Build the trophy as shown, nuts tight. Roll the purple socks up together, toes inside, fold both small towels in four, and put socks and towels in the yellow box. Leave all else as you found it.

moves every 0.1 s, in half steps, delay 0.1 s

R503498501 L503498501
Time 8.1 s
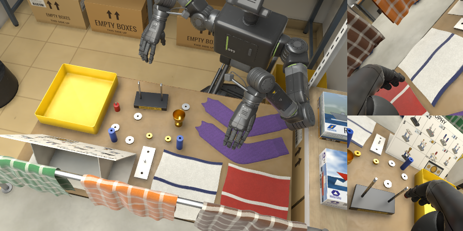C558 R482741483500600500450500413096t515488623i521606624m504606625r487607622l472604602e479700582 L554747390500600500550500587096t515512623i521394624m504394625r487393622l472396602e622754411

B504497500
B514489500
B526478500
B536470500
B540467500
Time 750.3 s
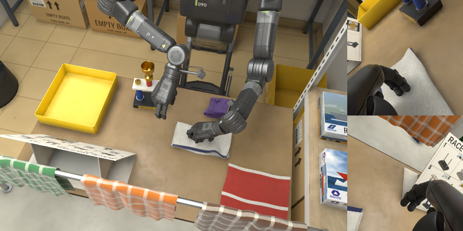C558 R494748415500600500451500413057t515511625i524583625m506583625r490540566l479539560e446675483 L530790407498600500598502478057t515491624i524420625m506418625r490460566l478461559e591747464

Lt500495500i500505500m500505500
Lt500495500i500505500m500505500
Lt500495500i500505500m500505500
Lt500495500i500505500m500505500
Lt500495500i500505500m500505500
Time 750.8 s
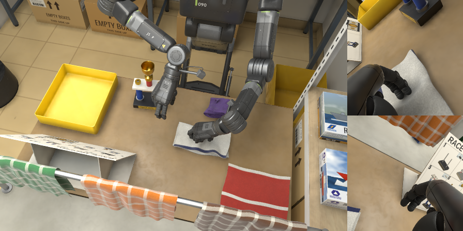C558 R494748415500600500451500413057t515511625i524583625m506583625r490540566l479539560e446675483 L530790407498600500598502478046t515487624i524426625m506425625r490460566l478461559e591747464

Lt500495500i500505500m500505500
Lt500494500i500506500m500505500
Lt500494500i500506500m500505500
Lt500494500i500506500m500505500
Lt500494500i500506500m500505500
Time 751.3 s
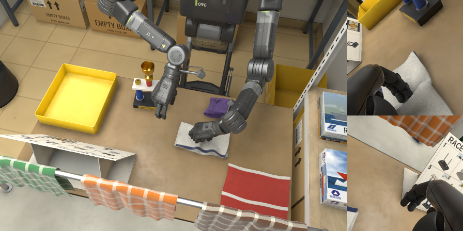C558 R494748415500600500451500413057t515511625i524583625m506583625r490540566l479539560e446675483 L530790407498600500598502478034t515483625i524434626m506432625r490460566l478461559e591747464

Lt500494500i500506500m500505500
Lt500493500i500506500m500505500
Lt500493500i500506500m500505500
Lt500492500i500507500m500505500
Lt501492499i500507499m500505500
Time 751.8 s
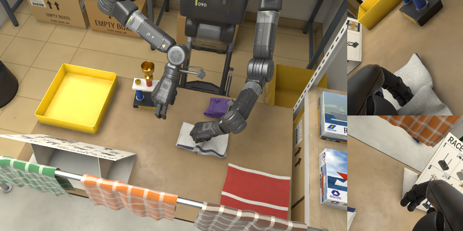C558 R494748415500600500451500413057t515511625i524583625m506583625r490540566l479539560e446675483 L530790407498600500598502478021t514477625i524442626m507439625r490460566l478461559e591747464

Lt501491499i499508499m500506500
Lt501496499i499508498m500506499
Li499502499m500506499
Lm499507499
hold
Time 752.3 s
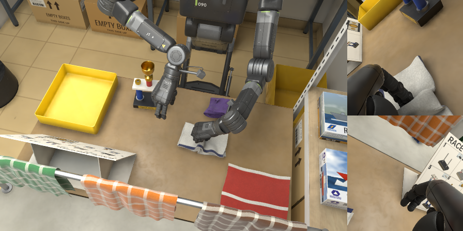C558 R494748415500600500451500413057t515511625i524583625m506583625r490540566l479539560e446675483 L530790407498600500598502478012t515475625i524449626m507446626r490460566l478461559e591747464

Lm499507499
Lt502484497i498507498m499506497r500500499
Lt503472491i497512495m499511493r500500497l501500497
Lt504462485i495517492m498516489
Lr500500497
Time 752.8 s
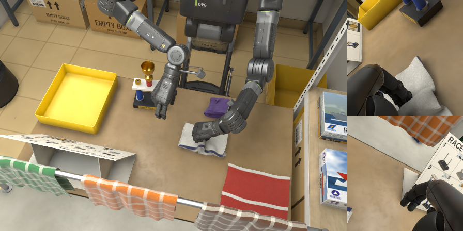C558 R494748415500600500451500413057t515511625i524583625m506583625r490540566l479539560e446675483 L530790407498600500597502478008t514473625i524449626m506449626r490460565l479461558e591747464

Lr500500497l501499498
Lt504464485i493514494m497517490l501499498
Lr500500497l500500498
Li494516493l500500498
Lt506463485i498517492m497517490r500499497l500500498
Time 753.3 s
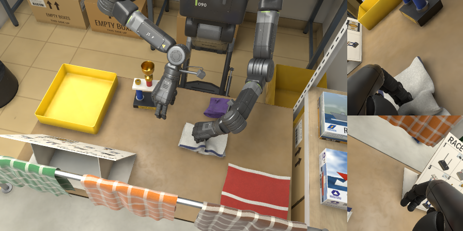C558 R494748415500600500451500413057t515511625i524583625m506583625r490540566l479539560e446675483 L530790407498600500598502478006t513471624i520450625m507450625r490460561l479460554e591747464

Lt506463485i498517492r500499497l500499498
Lm497518490l500499498
Lt505462485r500499498
Ll500499499
Lt505461484m497519489r500499499
Lr500498499
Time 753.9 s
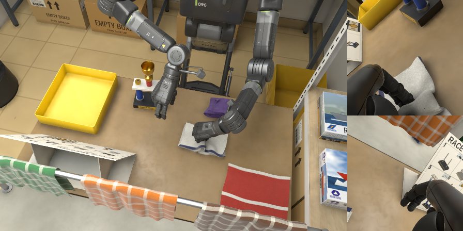C558 R494748415500600500451500413057t515511625i524583625m506583625r490540566l479539560e446675483 L530790407498600500598502478005t514472625i525452625m507450627r490458556l478458551e591747464

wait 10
L505502503
L505496503
L505488503
L504478501
L504470501
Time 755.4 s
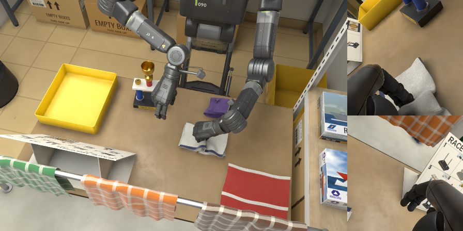C558 R494748415500600500451500413057t515511625i524583625m506583625r490540566l479539560e446675483 L530789407498600501598502478005t514472625i525452625m506450627r490457556l478458551e591747464

L502462501
L502460501
L502458501
L504458501
L504458501e517482486
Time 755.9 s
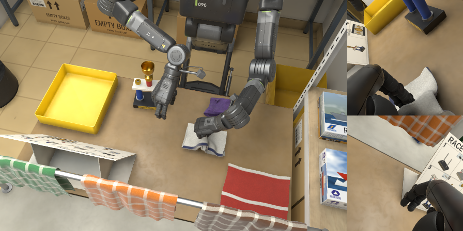C558 R494748415500600500451500413057t515511625i524583625m506583625r490540566l479539560e446675483 L531780407498600500598502478005t514472625i525452625m506450627r490457556l478458551e592746463

L504458501e524476480
L504460501e526476481
Re504496499 L504462501e515480486
L504466501
L504470501
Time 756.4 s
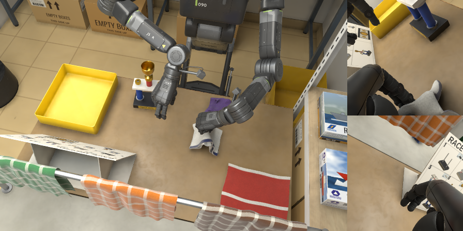C558 R494748415500600500451500413057t515511625i524583625m506583625r490540566l479539560e446674483 L532770406498600500598502478005t514472625i525452625m506451627r490457556l478458551e597741459

L504476501
L502482501
L500488502
hold
hold
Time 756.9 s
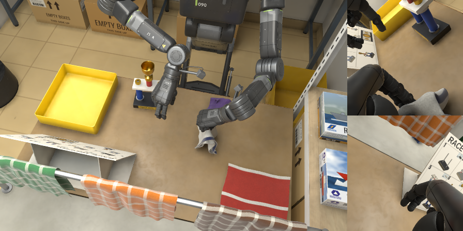C558 R494748415500600500451500413057t515511625i524583625m506583625r490540566l479539560e446674483 L532766406498600500598502478005t514472625i525452625m506451627r490457556l478458551e597739458

hold
hold
hold
L501498504
L503498503
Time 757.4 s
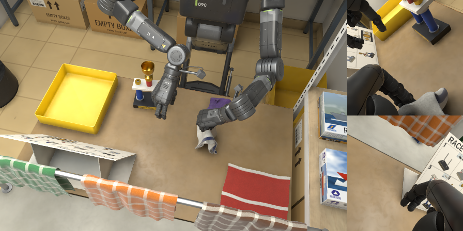C558 R494748415500600500451500413057t515511625i524583625m506583625r490540566l479539560e446674483 L532766406498600501598502478005t514472625i525452625m506451627r490457556l478458551e597739458

hold
hold
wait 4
L506496501500494500500
L514496499500488500500
L523494494500482500500
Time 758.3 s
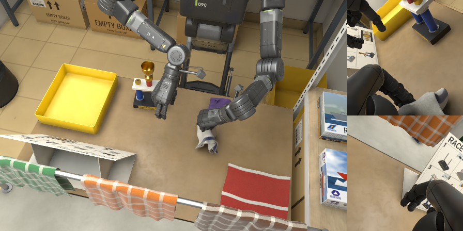C558 R494748415500600500451500413057t515511625i524583625m506583625r490540566l479539560e446674483 L533766406498600501598502479005t514472625i525452625m506451627r490457556l478458551e598740458

L531494492498476500500
L539492491498470500500
L545492489500466502500
L544490487500466502500
L546490487499464502500t506461484
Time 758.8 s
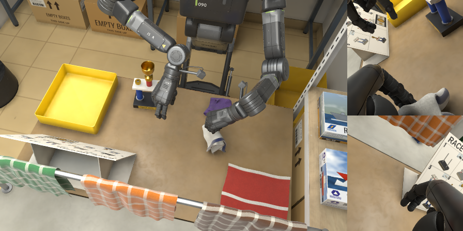C558 R494748415500600500451500413057t515511625i524583625m506583625r490540566l479539560e446674483 L541765404498600500600502501005t513471625i525453625m506450627r490457556l478458551e605743461

L545490489498464500500
L546490487500464500500
L545490489500464502500
L544490487499464502500t508461484
L545492489499464502500
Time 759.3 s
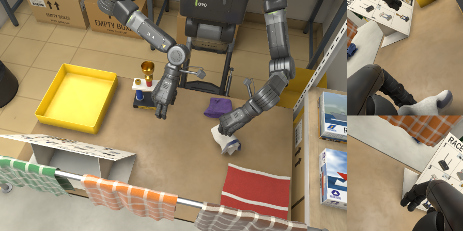C558 R494748415500600500451500413057t515511625i524583625m506583625r490540566l479539560e446674483 L552763400496600499595504531004t510471625i525454624m506450627r490457556l478458551e614746466

L544490487500464500500
L542492488500464500500t509461484
L542492488498464500500
L540496488496466501500
L538496489494464501500
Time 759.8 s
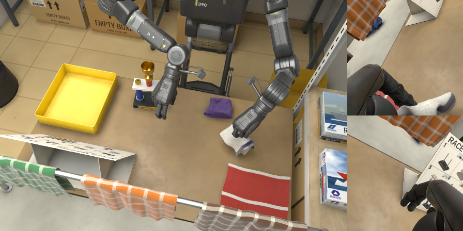C558 R494748415500600500451500413057t515511625i524583625m506583625r490540566l479539560e446674483 L563761396496600497581505559003t508471625i524455624m506450627r490457556l478458551e620749470

L536498489494466501500
L536498487494466501500
L536498485494464501500
L534500488492464502500
L536500487492464502500
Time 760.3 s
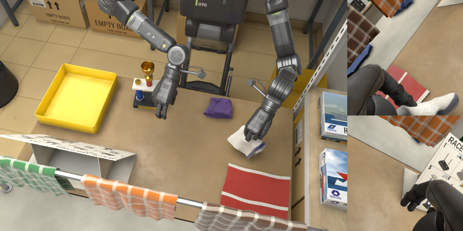C558 R494748415500600500451500413057t515511625i524583625m506583625r490540566l479539560e446674483 L573761392496600491559510580002t506470624i524456624m507450627r490457556l478458551e624752474

L536498487492464502500
L534498488494464501500
L534498488494464501500
L534500488494466501500
L534500488494466501500t514462485
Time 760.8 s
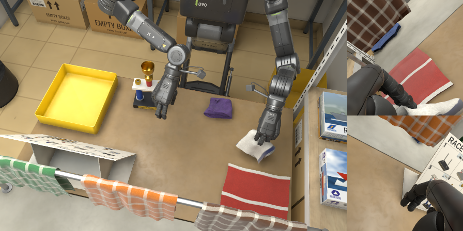C558 R494748415500600500451500413057t515511625i524583625m506583625r490540566l479539560e446674483 L582762388498599484531516594001t504469624i523457623m507449627r490457556l478458551e624755478

L534500486494464501500
L534498488494464499500
L534498488494464499500
L534498488494466501500
L532500488494468501500
